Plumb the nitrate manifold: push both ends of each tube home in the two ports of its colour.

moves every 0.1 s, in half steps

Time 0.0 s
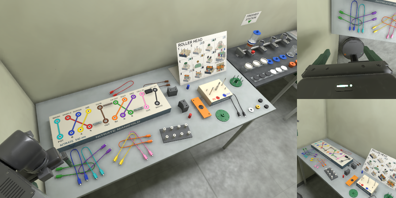C552 R426674293500600500579500561110e492581238

R503498499
B501497500
B505489500
R502500501 B509478500
B514467500
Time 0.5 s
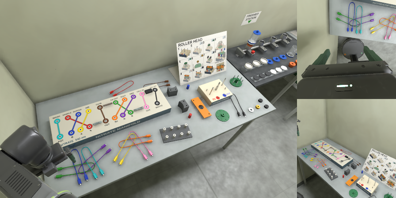C552 R429674299500600500579500561110e495581243

B517458500
B521451500
B523445500
B524442500
B524441500
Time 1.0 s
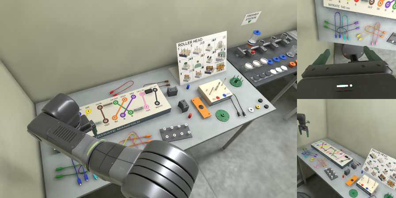C552 R445674327500600500579500561110e509581269

B524441499
B523444499
B521449500
B519456500
B515465500
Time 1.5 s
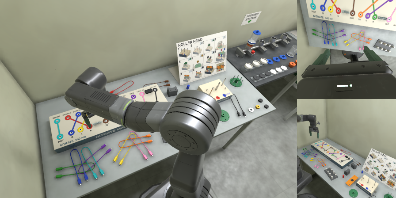C552 R460674354500600499579500561110e525581296

B511474500
B506485500
hold
hold
hold
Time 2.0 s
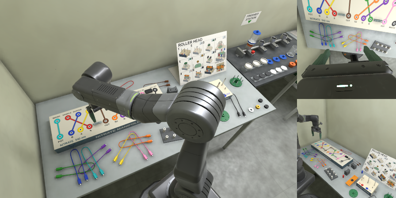C552 R463674358500600500579500561110e529581303

hold
hold
hold
hold
R493522484493500495460
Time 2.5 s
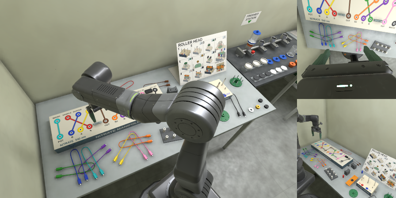C552 R463674358501600499579500561110e529581303

R485550468487500490460
R478570459483500484460
R475580451479500483500
R472584448475500481460
R473584448475500481460
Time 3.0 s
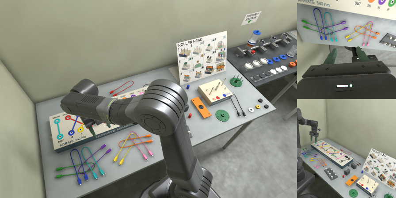C552 R456695345516597480579500561053e512588309

R473584448475500481460
R474582446475500481500
R474582446475500481500
R473582448475500481500
R475582449477500482500
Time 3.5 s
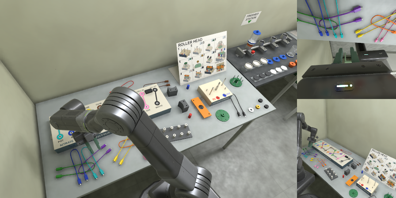C552 R448718331533585458579499561024e487604316

R475582449477500482500
R475580449476500484500
R476576453478500485500
R483560463484500487500
R490542472489502491500
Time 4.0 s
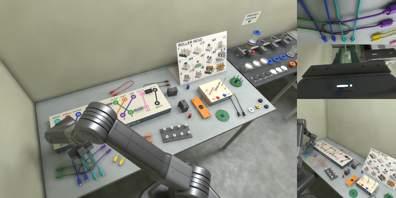C552 R441738319545570444579499562024e468625319

R495520485493502497500
R500506496
hold
hold
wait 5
R503496499
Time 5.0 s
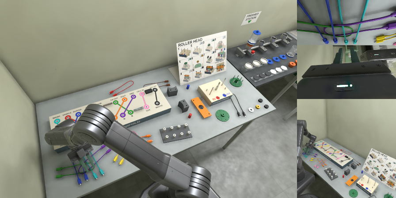C552 R440740318545568442579500561024e465629320

hold
hold
hold
R515510484
R527524470502498501500
R528534468
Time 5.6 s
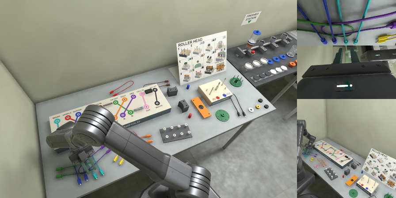C552 R442742316545568442579500561024e465628318

R520538478
R511534489
R505524498
R503512499
hold
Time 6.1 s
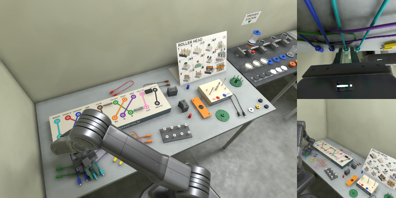C552 R445750312545568443579500562024e462632317

hold
R502498501500500500476
hold
hold
hold
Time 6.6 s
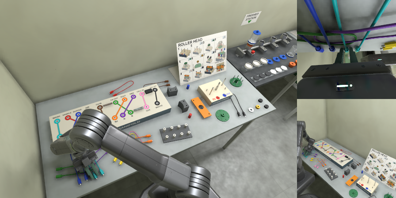C552 R445750312545568443579500562015e462632317

hold
hold
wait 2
R512478486
R525458469
R541460446
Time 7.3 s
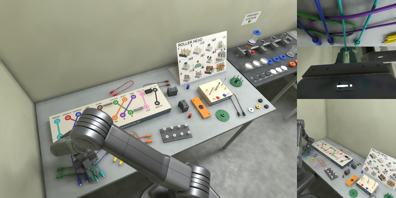C552 R449745307545569443579500562014e465627315

R555474427
R561484419
R562486417
R560478421500498504500
R556464426503496510500
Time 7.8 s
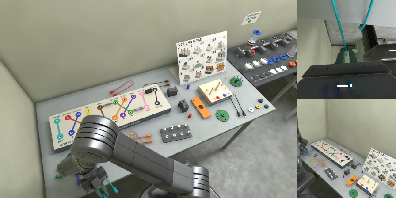C552 R463741287545569444578500562014e472615301

R546446441507490516500
R532430459508484523500
R515418478508482527500
R505414493510482530500
R495416507510482530500
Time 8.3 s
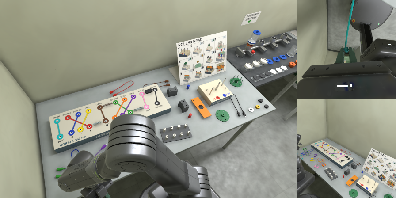C552 R469722277535582455568511573014e496594290

R487418516510482528500
R480420522512482529500
R476424527512482529500
R472426532510482528500
R469428535510482530500
